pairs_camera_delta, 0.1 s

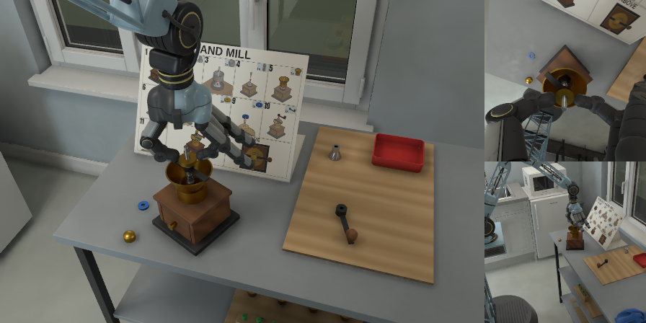R -107 -7 893, 3 75 66, 100 -4 0, 31, tips 0 -28 158, 30 122 159, 0 26 160, -30 118 163. Base. Camera 769, -3 -75 -66

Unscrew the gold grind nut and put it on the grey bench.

position x=-1 y=+1 z=+0 rotation rx=+0.7 ry=+18.8 rz=+16.5 grip=-1 thumb thumb_x=+0 thumb_y=+0 thumb_z=+0 index index_x=+0 index_y=+3 index_z=-3 middle middle_x=+0 middle_y=-1 middle_z=+0 ring ring_x=+0 ring_y=+4 ring_z=-3
